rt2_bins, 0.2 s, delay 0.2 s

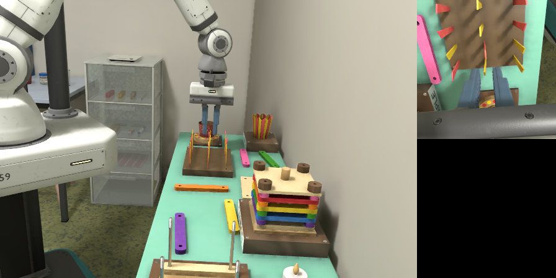R 199 448 756, 0 0 -100, -63 -78 0, 15. Camera 932 -148 1040, -74 60 -31, 61 79 5

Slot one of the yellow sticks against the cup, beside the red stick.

0 128 128 128 128 128 128 254
